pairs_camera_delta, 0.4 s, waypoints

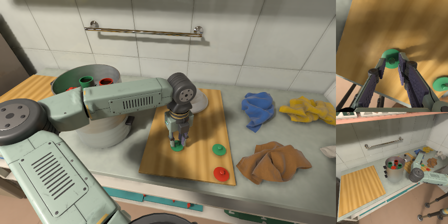R 36 112 618, 0 73 69, 93 -26 27, 29. Base. Camera 559, 0 -72 -69

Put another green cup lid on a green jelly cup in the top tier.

position x=+0 y=+6 z=+6 rotation rx=+0.3 ry=-0.2 rz=-0.2 grip=-20 | base forward=+0 left=+0 turn_left=+0.0
